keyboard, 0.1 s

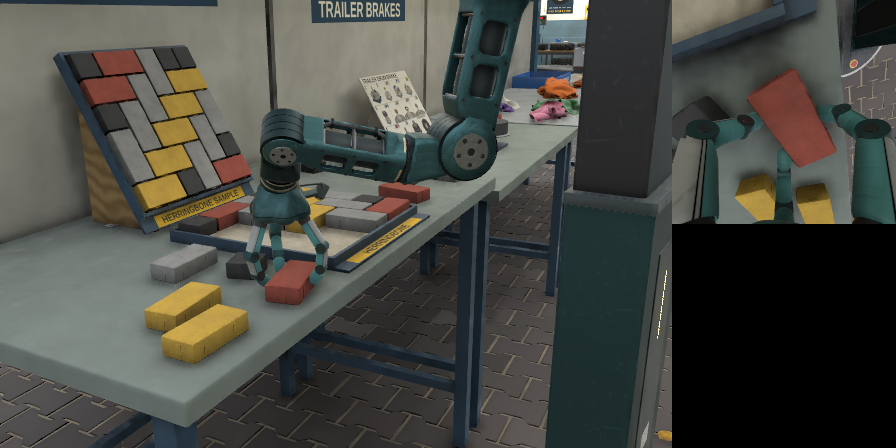R -94 385 991, 0 100 0, 25 0 -97, 64, tips 0 -35 150, 45 26 152, -30 17 151. Base. Camera 414, -1 29 96, 100 2 0

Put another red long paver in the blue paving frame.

> r3 x15
